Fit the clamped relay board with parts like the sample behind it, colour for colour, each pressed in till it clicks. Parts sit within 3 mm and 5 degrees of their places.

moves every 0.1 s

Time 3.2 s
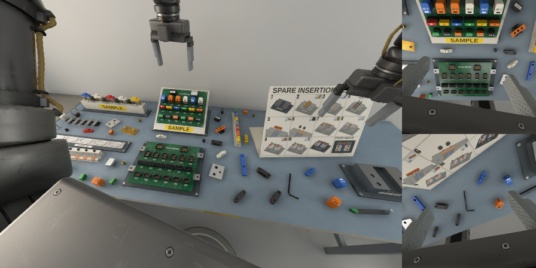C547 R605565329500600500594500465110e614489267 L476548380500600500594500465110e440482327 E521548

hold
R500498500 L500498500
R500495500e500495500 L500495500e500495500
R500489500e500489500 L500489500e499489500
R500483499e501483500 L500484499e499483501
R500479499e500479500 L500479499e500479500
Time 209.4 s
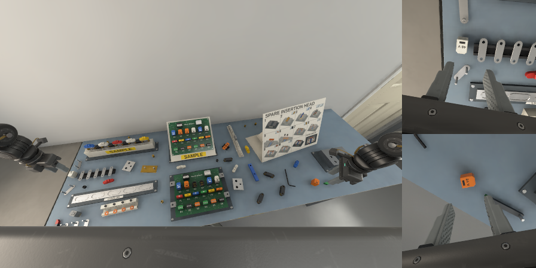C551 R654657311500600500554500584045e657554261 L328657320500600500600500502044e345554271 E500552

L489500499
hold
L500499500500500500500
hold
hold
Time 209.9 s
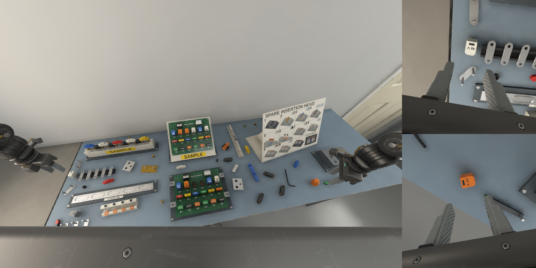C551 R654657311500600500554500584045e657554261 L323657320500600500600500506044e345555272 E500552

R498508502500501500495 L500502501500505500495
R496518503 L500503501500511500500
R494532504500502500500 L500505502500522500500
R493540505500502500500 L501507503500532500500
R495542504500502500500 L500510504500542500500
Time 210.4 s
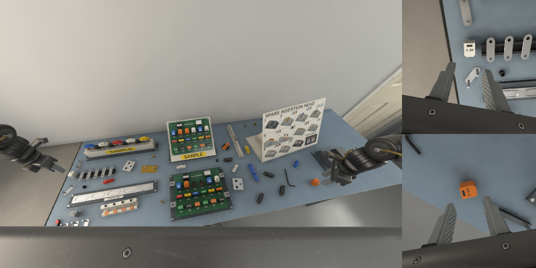C551 R652668313500600500556500583040e655557267 L323659321500600500598500480039e346555274 E500552

R497537503 L500512504500548500500e504507508
R499525501 L500513504500551500500e504510509
R499514500501500500500 L500513503500552500500e504511508
L499515503500550500500
L500517503500546500500
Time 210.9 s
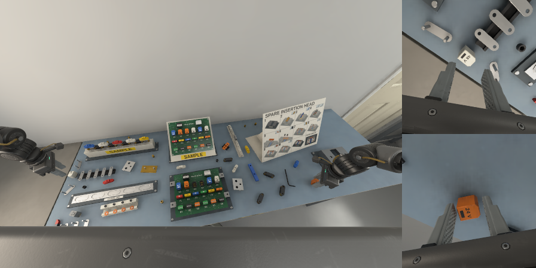C551 R651679314500600500556500583040e653563273 L323665322500600500551500414039e348560278 E500552

L500521503500538500500
L500524502500527501500
L500525500500516501500
L500523500
R500500499 L500517500501502500500
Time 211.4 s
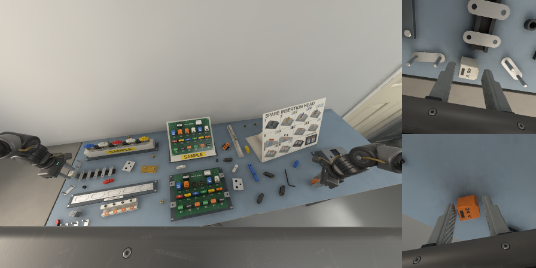C551 R651679313500600500556500583040e653563272 L323676323500600499512499401039e352566283 E500552

R500500499500500500460 L500510500501500500460
L500504500
hold
hold
hold
hold
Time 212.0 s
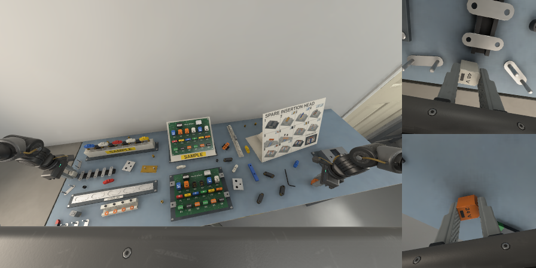C551 R651679313500600500556500583027e653563272 L323679323500600500512500401026e352568284 E500552

R500494500 L500494500
R500486500 L500485500
R499472500 L500471500500501500500
R497461500 L503460500500503499500
R489457499500499501500 L512456500500509500500
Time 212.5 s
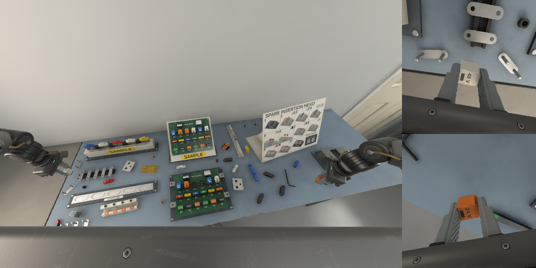C551 R650667313500600501556499583027e655558268 L324667323500600500509500400026e349561280 E500552

R477460499500497501500 L524460500499518500500
R461472499499494500500 L541472501499530500500
R447483500499492500500 L555485502499541499500e495492490
R436493500499491500500 L566494504499550499500
R431498500500491500500e490500532 L569499503500553499500
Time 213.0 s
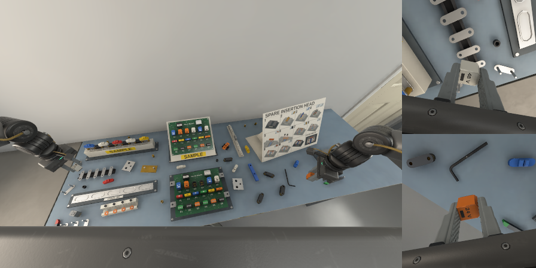C551 R627657313500600500547500588027e655555268 L348657324499600499449499414026e346553274 E500552

R428500498500490501500 L572500503500554499500
R428500498500490501500 L572500502500554499500
R428500498499490501500 L572500503500555500500
R428500499500490500500 L573500503500555500500
R428501499500490500500e458510561 L573500503499555500500e523498542
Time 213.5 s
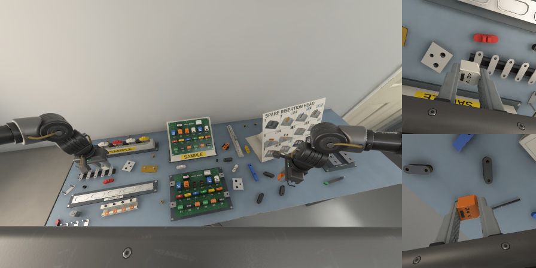C551 R596657312500600500533500594027e644558291 L379657326499600500402499480026e351553285 E500552

R428500499500490500500e450509562 L572500503499555499500e528498547
R428500498499490501500e441510560 L572500503499555499500e535499548
R428500497499490500500e435510557 L572500502500555499500e539501550
R428500498500490500500e428509552 L573500502500555500500e546502551
R428500498500490500500e422506546 L572500502500554500500e551502549
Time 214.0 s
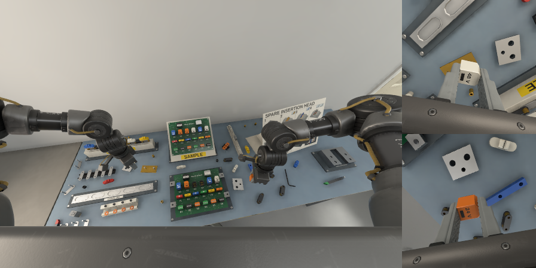C551 R557657311500600500515500599027e615563319 L418657327499600500432499573026e368553308 E500552

R427499498500490501500e417496540 L566500502500549500500e552502543
R428499499500490501500e416493532 L556500501500542499500e547500532
R429499498500490500500 L540499500500530499500e534499522
R427499498500490500500 L526499500500520499500e523501513
R428499497500490500500 L511499500500510500500
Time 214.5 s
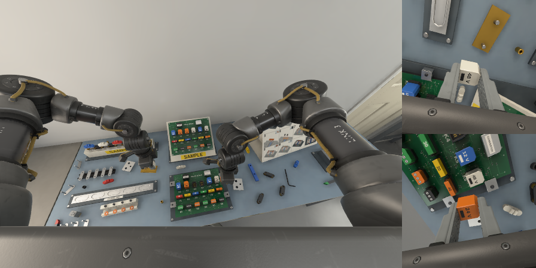C551 R522657311500600500498500600027e575562334 L439657328500600501481499598026e389553323 E500552

R429500497500490501500e429500501 L503500500
R432503498500490501500e432500496
R439507499500491501500e439502492 L500500500
R453512499500494501500
R468515499501496501500
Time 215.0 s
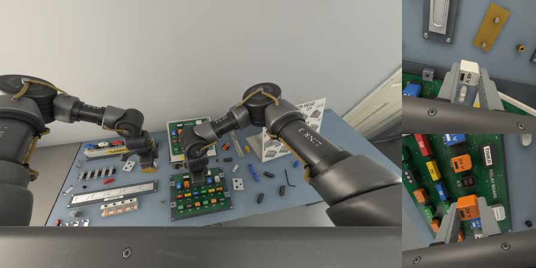C551 R494660310500600499484501599027e545564332 L440657328500600500483499599026e390553324 E500552

R484515500
R494513500500499500500
hold
R501503499
hold
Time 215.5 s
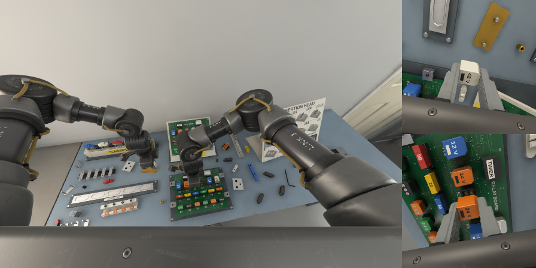C551 R491665310500600499483500598027e540568330 L440657328500600500483499598026e390553324 E500552

hold
R501509500501500500500
R501518501
R501521500
R500518500
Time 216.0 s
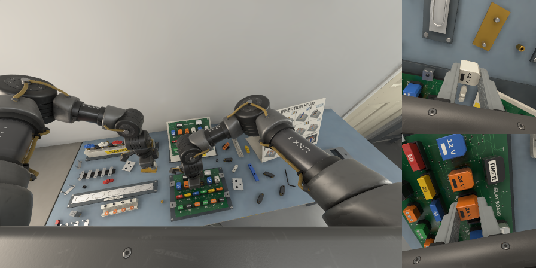C551 R491671310500600500483500599027e540572329 L440657328500600500483499598026e390553324 E500552

R500516500
R500515500
R500514500
R500515500
hold
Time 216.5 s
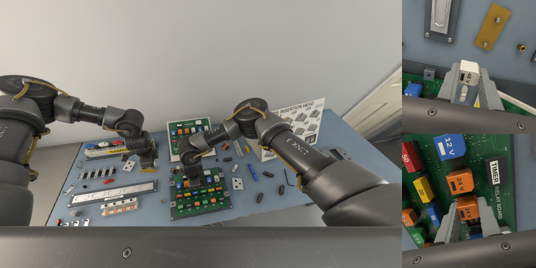C551 R491673311500600500483500598027e540574330 L439657328499600501483499598026e389554325 E500552

hold
R500512500
R500508500
R500503500
R500498500
R500497500
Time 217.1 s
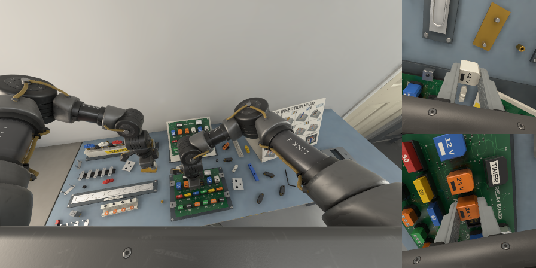C551 R491673310500600500483500598027e541574329 L440657328500600500483499598026e390553324 E500552

hold
hold
hold
hold
R500497500500500500510
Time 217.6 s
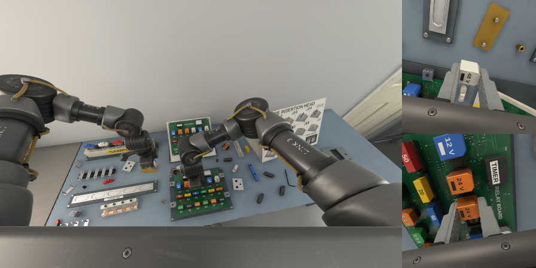C551 R491673310500600500483500598027e541574329 L440657328500600500483500598026e390553324 E500552

hold
hold
hold
R500500499
R500496500
R501490500
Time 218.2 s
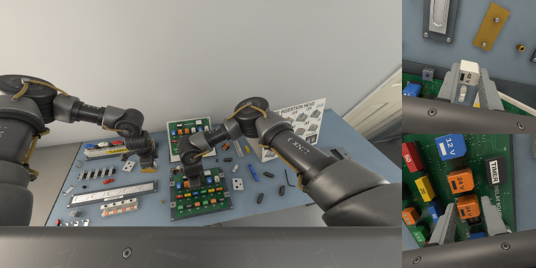C551 R491671310500600500483500599037e540573329 L440657328500600500483499598026e390553324 E500552

R503480502e502482505
R506472505500500500508 L502500499
R514469514 L508499498
R523473522 L517499496
R534482533 L533500492
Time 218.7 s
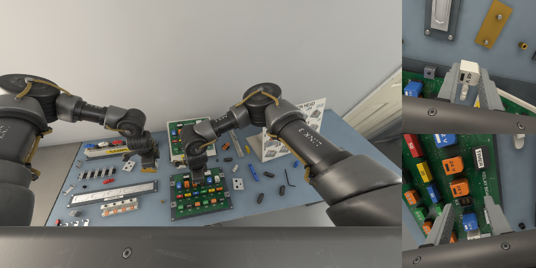C551 R496659315500600501483499599045e547563333 L443657327500600501483499598026e393553325 E500552

R542491541 L548500487
R548497546 L562500484
R550500548 L569500482e570506520
R550500548e546489500 L573500480
R548500546e541490498 L572500480
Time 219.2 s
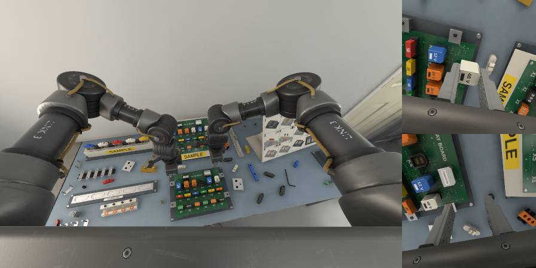C551 R515657334500600500483500599045e570557335 L467657320499600500483500598026e421556334 E500552

R543499542e533491497 L569502480500500499500
R536500536 L563506482
R526500526 L550511486
R517500517 L535515490
R508500508 L519516495
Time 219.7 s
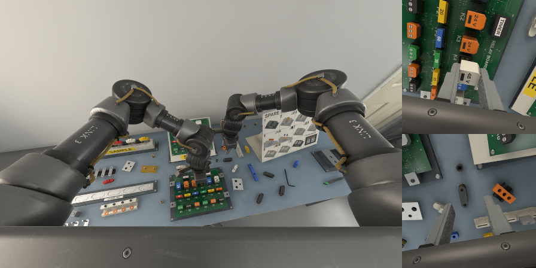C551 R533657352500600500483500598045e581555333 L498661312500600500483500598026e449563333 E500552

L508514498
R499500500 L501509499
hold
hold
hold
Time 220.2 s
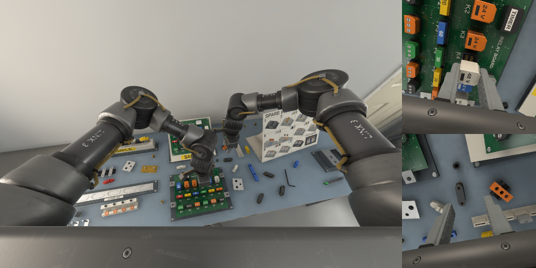C551 R535657353500600500483500599045e582555333 L501665311500600500483500598026e452566332 E500552

L499509501499500500500
L499518501
L499521500
L499517500
L500515500
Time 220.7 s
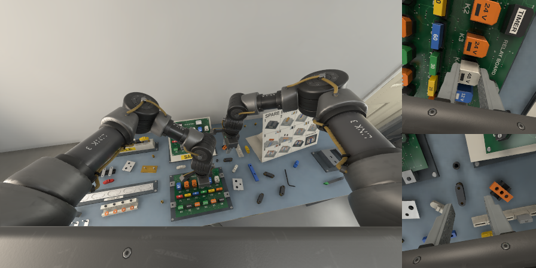C551 R535657353500600500483500599045e582555333 L501672311500600499483501598026e452572331 E500552

L500515500
L500513500
L499514500
L499515500
L499514500
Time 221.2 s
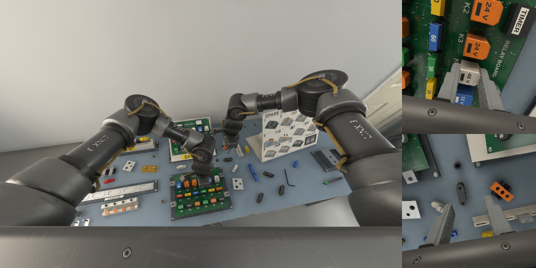C551 R535657353500600501483499599045e582555334 L501673312500600500483500598026e452573332 E500552

L499511500
L499507500
L499502500
L499498500
L499497500
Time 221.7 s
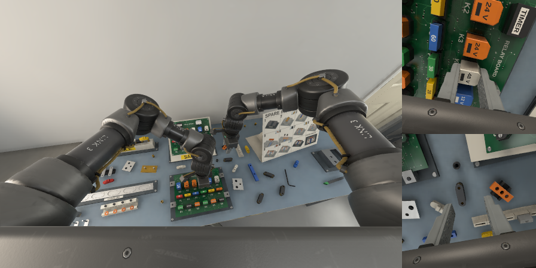C551 R534657353500600500483500599045e582555333 L501673311500600500483500598026e452572331 E500552

hold
hold
L499496500500500500510
hold
hold
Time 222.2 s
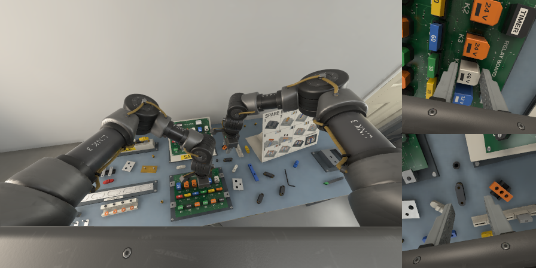C551 R534657353500600500483500599045e582555333 L500673311500600500483500598033e451572331 E500552

hold
R500500500 L500498500
L501493500
L499484501
L494473502
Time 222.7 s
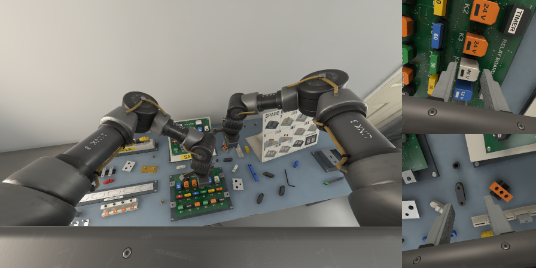C551 R535657353500600500483500599045e582555333 L500670312500600500483500598036e451570331 E500552

L483468505500500500540
L470470509500500500540
L455479514500500500540
L443489519500500500532
L434497522e433488499
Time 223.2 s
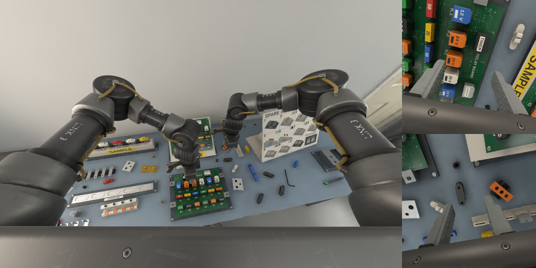C551 R534657353500600500483500599045e582555333 L484657317500600500483500598076e433559335 E500552

L431500522e431487494
L433500521e434489489
L441499519e440492486
L454500514
L468500510
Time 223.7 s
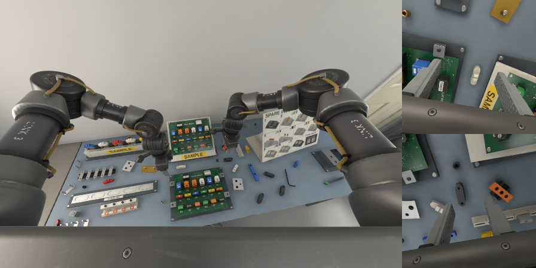C551 R535657353500600500483500599045e582554333 L455657326501600500483500598080e403554330 E500552

L482500506
L493500503
hold
hold
hold
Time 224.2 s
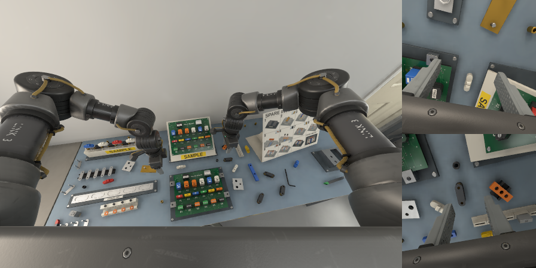C551 R534657353500600500483500599045e582554333 L450657328500600500483500598080e399554328 E500552

hold
hold
hold
hold
hold
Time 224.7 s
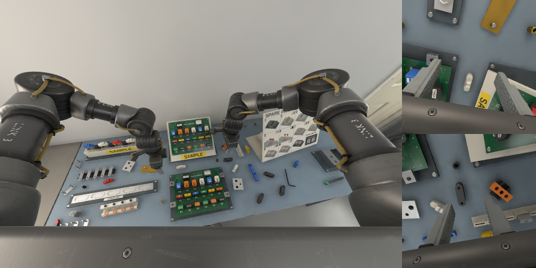C551 R535657353500600500483500599045e582554333 L450657328500600500483500598080e399554328 E500552

hold
hold
hold
hold
hold
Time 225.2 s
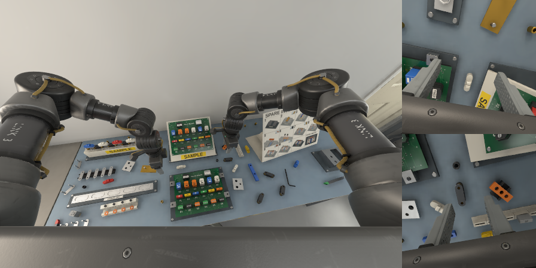C551 R535657353500600500483500599045e582554333 L450657328500600500483500598080e399554328 E500552

done
